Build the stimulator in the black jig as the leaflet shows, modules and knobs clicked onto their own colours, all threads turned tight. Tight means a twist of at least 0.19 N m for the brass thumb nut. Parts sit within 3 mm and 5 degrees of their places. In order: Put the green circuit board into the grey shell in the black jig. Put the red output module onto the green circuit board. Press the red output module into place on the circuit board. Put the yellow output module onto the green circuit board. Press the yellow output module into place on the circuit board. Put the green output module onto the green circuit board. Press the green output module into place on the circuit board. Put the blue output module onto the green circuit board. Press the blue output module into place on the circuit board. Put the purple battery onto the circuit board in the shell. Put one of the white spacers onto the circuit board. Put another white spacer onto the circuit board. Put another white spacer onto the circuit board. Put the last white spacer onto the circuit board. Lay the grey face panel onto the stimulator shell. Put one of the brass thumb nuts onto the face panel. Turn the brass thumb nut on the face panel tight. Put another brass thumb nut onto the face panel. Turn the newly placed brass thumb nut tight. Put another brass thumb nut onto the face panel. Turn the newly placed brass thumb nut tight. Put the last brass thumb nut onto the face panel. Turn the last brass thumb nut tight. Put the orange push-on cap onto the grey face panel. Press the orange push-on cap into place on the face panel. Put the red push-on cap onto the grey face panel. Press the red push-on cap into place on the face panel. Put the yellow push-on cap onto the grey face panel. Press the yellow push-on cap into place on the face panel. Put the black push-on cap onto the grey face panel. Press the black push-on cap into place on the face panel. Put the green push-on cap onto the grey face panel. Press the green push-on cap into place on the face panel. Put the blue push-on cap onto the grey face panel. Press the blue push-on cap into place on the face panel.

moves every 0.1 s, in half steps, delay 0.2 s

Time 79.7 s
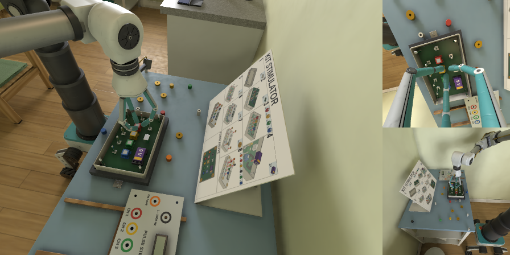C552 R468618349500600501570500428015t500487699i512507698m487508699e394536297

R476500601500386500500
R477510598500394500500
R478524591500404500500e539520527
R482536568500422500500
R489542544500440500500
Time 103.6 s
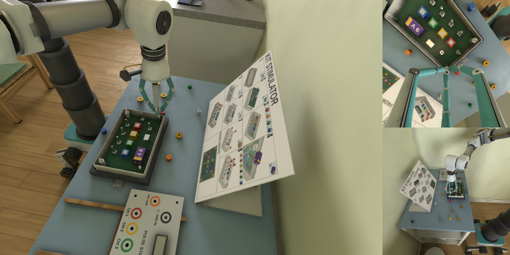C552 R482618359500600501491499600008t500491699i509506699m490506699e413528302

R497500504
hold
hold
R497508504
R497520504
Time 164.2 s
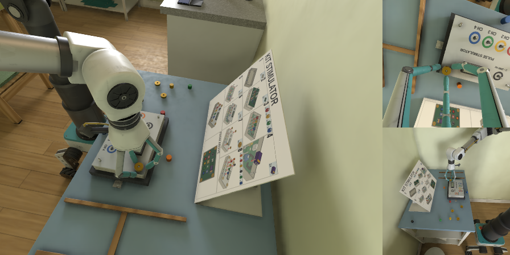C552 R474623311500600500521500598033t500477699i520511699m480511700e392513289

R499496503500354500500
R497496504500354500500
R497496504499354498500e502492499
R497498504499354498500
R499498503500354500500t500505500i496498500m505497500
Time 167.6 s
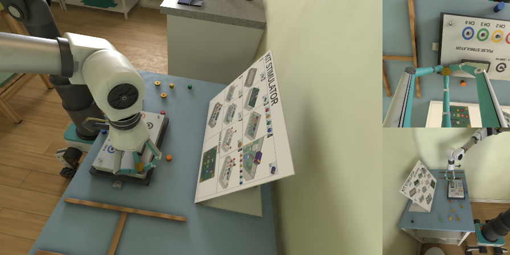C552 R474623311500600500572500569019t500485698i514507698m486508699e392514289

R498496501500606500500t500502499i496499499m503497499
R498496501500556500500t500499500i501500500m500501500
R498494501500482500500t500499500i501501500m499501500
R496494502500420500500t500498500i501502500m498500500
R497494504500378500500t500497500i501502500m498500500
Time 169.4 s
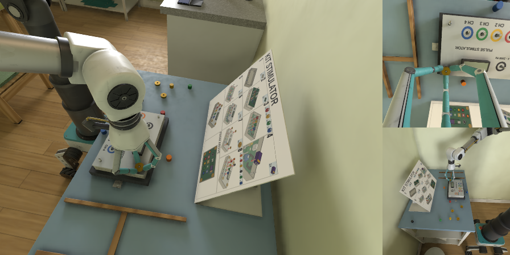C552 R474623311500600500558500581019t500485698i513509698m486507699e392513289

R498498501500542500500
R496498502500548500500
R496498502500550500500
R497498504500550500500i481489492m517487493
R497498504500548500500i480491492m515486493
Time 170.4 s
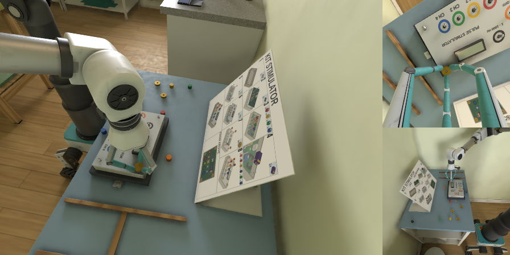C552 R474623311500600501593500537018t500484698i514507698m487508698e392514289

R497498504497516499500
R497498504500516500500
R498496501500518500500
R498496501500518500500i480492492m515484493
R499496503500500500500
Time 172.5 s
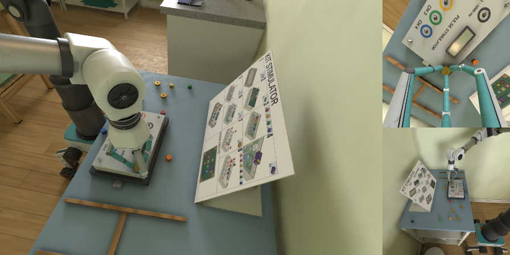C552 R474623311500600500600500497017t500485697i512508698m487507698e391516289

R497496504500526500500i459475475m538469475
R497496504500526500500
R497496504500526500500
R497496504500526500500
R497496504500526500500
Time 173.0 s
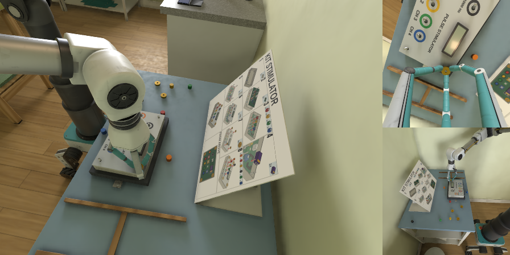C552 R474623311500600500598500479017t500485697i512508698m487507698e391516289

R497496504500526500500
R497496504500526500500
R497496504500526500500
R497496504500526500500
R497496504498526501500i459476476m537468475
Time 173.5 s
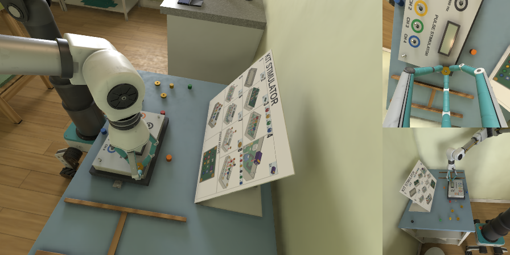C552 R474623311500600500592500462017t500484697i512507698m488507698e391516290

R497496504498526501500
R497496504500526500500e502496499
R497496504500526500500
R497496504500526500500
R497496504500524500500i458478476m535466476
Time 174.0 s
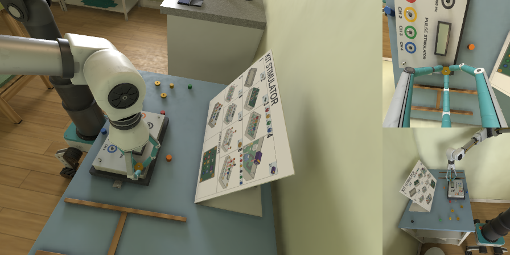C552 R474623311500600500584500446017t500484697i513506698m488508698e391516290

R497496504500520500500
R497496504500516500500
R497496504500512500500
R497496504500510500500i457479476m534465476
R498496505500510500500
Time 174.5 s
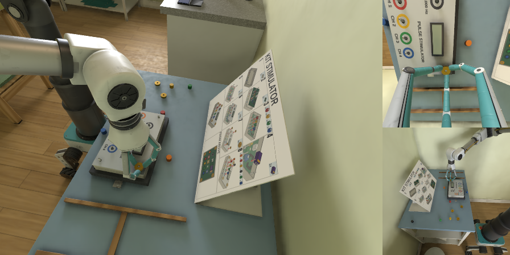C552 R474623311500600500576500435017t500484697i513506698m489508698e391516290

R498496505500510500500
R498496505500510500500i457480476m533464475
R497496504500510500500
R497496504500510500500
R497496504500508500500
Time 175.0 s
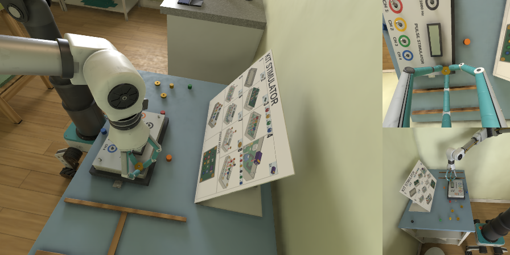C552 R474623311500600500572500431017t500484697i513506698m489508698e391516290

R497496504500508500500i457481476m532463475
R497496504500510500500
R497496504500516500500
R497496504500520500500
R497496504500516500500
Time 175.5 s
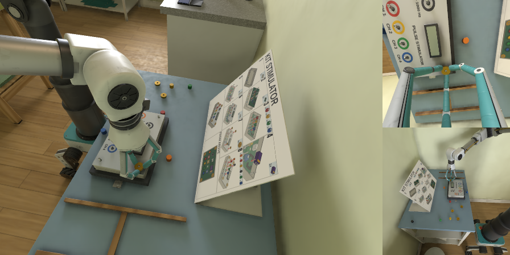C552 R474623311500600500567500426017t500484697i513506698m489507698e391517290

R499496503500496500500t501533485m532462475
hold
hold
R497496504
hold
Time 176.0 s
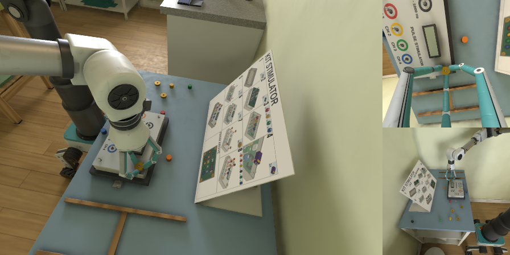C552 R474623311499600500567500426017t500483697i513506698m487506698e391517290

R494498494t500531487i463473477m536499484
Rm530508490
Rt500516494m523509493
R483504489499500503500m523506492
hold
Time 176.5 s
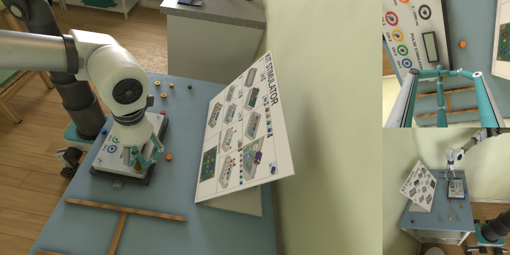C552 R476622313501600501567500426013t500505690i497510693m505478686e391517290

hold
Rt500512494i471477481m519500491
Rt500501499i484485490m508505498
Rt500481506i507499502m486517508
Rt500469508i522508506m471526512
R486506491t500470508i524509506m471527512
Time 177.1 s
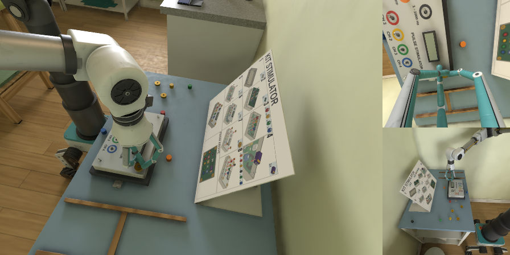C552 R475622313501600501568500426010t500503691i499510694m502478687e391517290

Rt500476506i524508506
Rt500488503i510499502m485516506
Rt500499501i501496500m483519507
Rm482522508
Rt500502500m480525508
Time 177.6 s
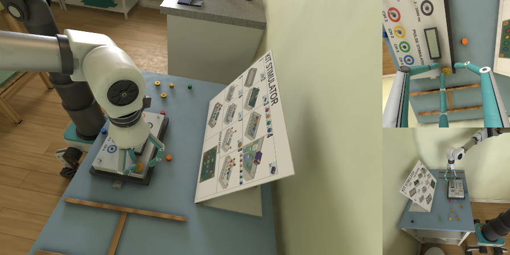C552 R474622312499600500567501426036t500472699i525515700m486496694e391517290

Ri499499500m479527509
R497510495t500501500m480528509
Rt500501500i499499500m480529508
Rm502502500
Rm511488497
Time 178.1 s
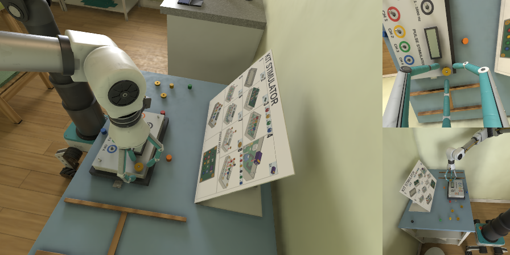C552 R474624311499600500567501426052t500474699i523514700m465527703e391517290

R497484504499500498500m512485497
R498468501499502498500m507491498
R498462501
R498472501499502498500
hold
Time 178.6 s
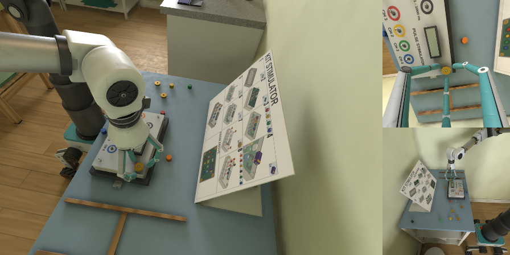C552 R474620311500600500567500425039t500474699i522513700m477513700e390516289

hold
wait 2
R498498501498496501500i499499499m501499499
R498498501498476501500t500502500i496497499m504497499
R499500503500450500500t500507498i490494497m510494497
R497500504500426500500t500502500i498498500m503499500
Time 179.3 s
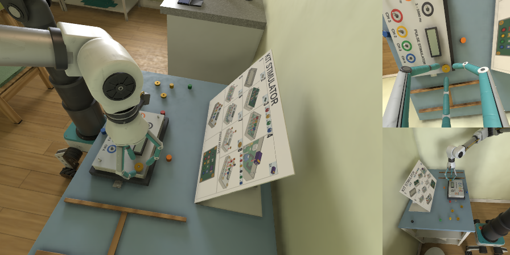C552 R474619311500600500567500426038t500474699i521513699m478512699e390515289

R497500504500410500500t500499501i503502501m497502501
R496500502500402500500
R499500503500398500500
R499500503500398500500e502492499
R499498503500398500500
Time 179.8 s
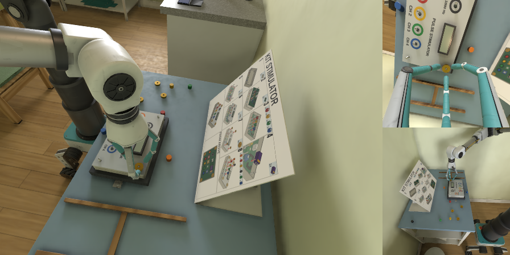C552 R474619311500600500596500473035t500476700i520512699m480512700e390515289

R499498503500400500500
R496502502500404500500
R497510504500428500500
R497518504500456500500t500504500i498498500m503498500
R499518503t500506500i496497500m504497500
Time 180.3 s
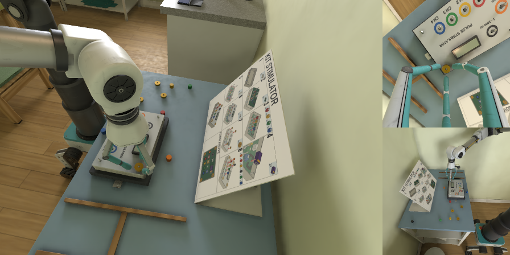C552 R474620311500600500591500542035t500476700i521512700m479512700e390514289

R498514501t500506500i496497500m504497500
Rt500506500i496498500m505498500
Ri496498500m505498500
Rt500503499i497499499m503499499
Rt500508497i491495497m508495497
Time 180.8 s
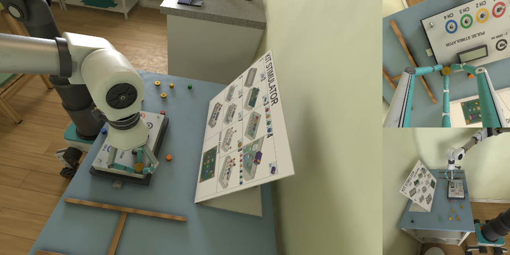C552 R474623311500600500584500554023t500483700i516509700m485509700e391515289

Rt500513495i484491494m515491494
Rt500514495i483490493m516490493
Ri483490493m516491493
Rt500516494i479487491m520489491
Rt500525490i468482484m530483485
Rt500527488i465480482m533481483
Rt500528488i463479480m534481482
Rt500529488i461478479m536480481
Rt500530487i459476477m538478479
Ri459476476m538478478
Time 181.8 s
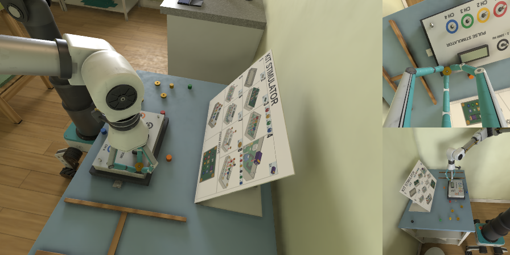C552 R474623311500600500584500554017t500487698i515508699m488507698e391515289

hold
Ri459476477m538479479
hold
Ri458476476m539479478
R497494504499504498500
R497494504499512498500
R497494504500518500500
R499496503500524500500
R499496503498526501500
R500494504498526501500i457478476m537478479
R500494504500526500500
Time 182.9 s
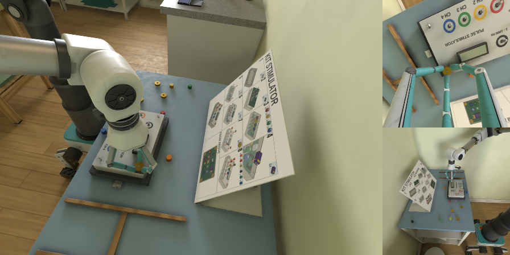C552 R474623311500600500589499545017t500487698i516507699m489508698e391516289

R500494504500524500500i455480476m535476479
R498494505500524500500
R498494505499526498500i453483476m532475480
R498496505499526498500e502496499
R499496503500526500500t501526489i458487479m531474482
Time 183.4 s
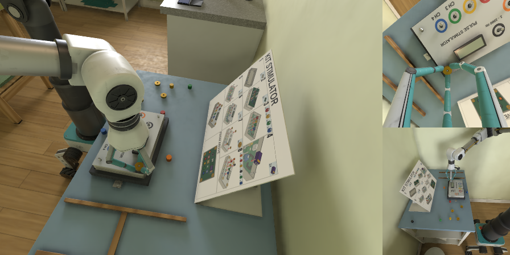C552 R473623311500600500596500528017t500487698i517505699m491510698e391516289

R498494501500526500500t501519493i466493486m523477487
R498496501500526500500t501519493i465493485m523475486
R498496501500524500500t501523491i460491482m527471483
R498496501500524500500t501527488i456489478m531468479
R499496503500526500500t501531487i451488475m535465476
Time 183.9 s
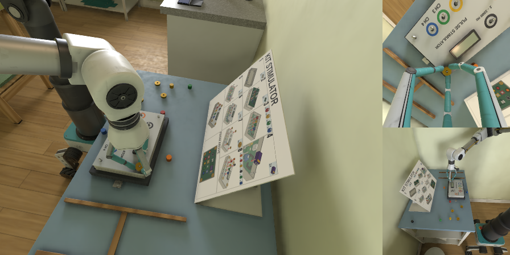C552 R474623311500600500599500510017t500487698i515504698m489512698e391516289

R499494503500526500500t501530487i451490475
R499494503500524500500t501530487i451491475m534462475
R499494503500518500500t501529487i451493475m531461476
R499494503500514500500t501529488i451495476m530460477
R499494503499510498500t501529488i451497477m529459477
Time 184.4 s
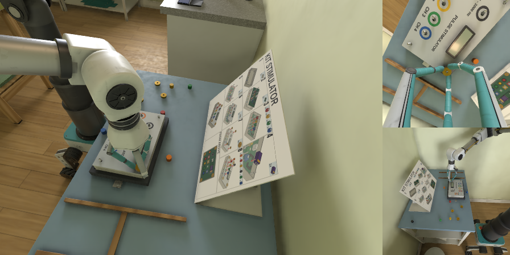C552 R473623311500600500600500493016t500488697i515501698m491513698e391516289

R498494501499510498500
R498494501500510500500t501529488i451499477m528457477
R499496503500500500500t501528488i451500477m527456476
Rt501528488i450501477
Rt501528488m529457476
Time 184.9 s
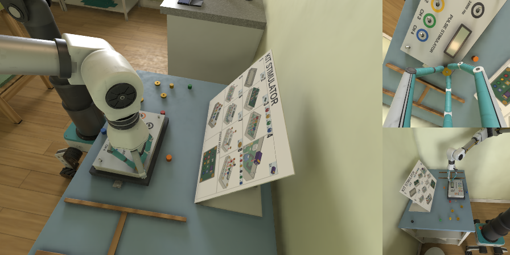C552 R473623311500600500599500487016t500487698i514503698m489513698e391516289

Rt501528488i451501477m529457475
Rt501528488m529456475
Rt501523491i459499482m527464481
Rt500509497i486498495m511488495
Rt500499500i501500500m500500501
Rt500499500i501501500m499500500
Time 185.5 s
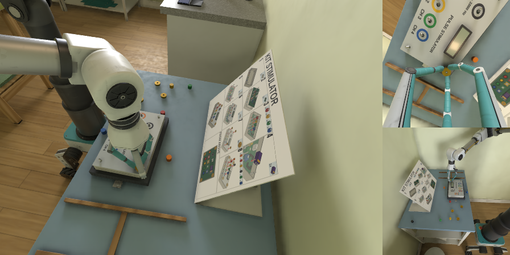C552 R474623311500600500599500490017t500487698i514503698m488512699e391516289

Rt500498500i500502500m497500500
Rt500498500i500502500
Rt500497500i502503500m496501500
Rt500497500i502503500
Rt500499500m498501500
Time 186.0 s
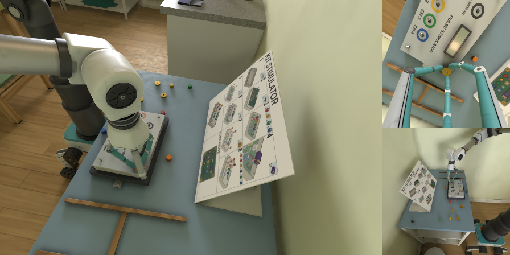C552 R474623311500600500599500489024t500483698i517504698m485514699e391516289

Rt500498500i502503500m499499500
Rt500497501i502503501m498498500
Rt500496501i501504501m497498500
Rt500497501i501503501
hold
Rm499499500
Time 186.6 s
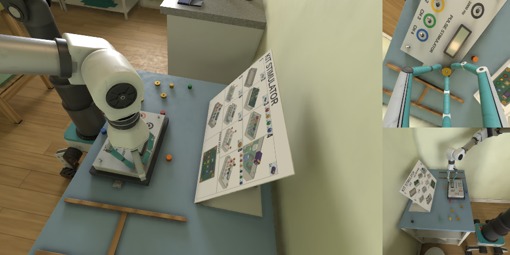C552 R474623311500600500599500489033t500477699i520511699m480512699e391516289

hold
Ri500501500
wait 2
R497474508500490500500t500499500i501500500
R500454522500478500500
R505454565500460500500
R511472612500442500500
R515488648498424501500
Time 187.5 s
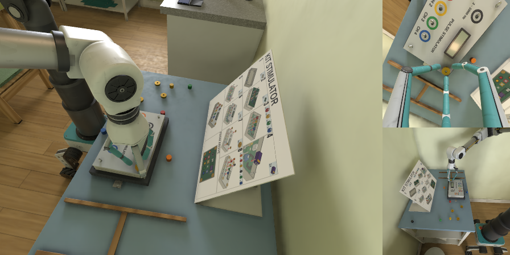C552 R474618315501600500600499499034t500476699i521512699m480511699e390515289

R519494664498412501500e577524530
R518496671500404500500e585524537
R518496671500400500500e590524543
R515498671500396500500e595526552
R517498670500394500500e600524560
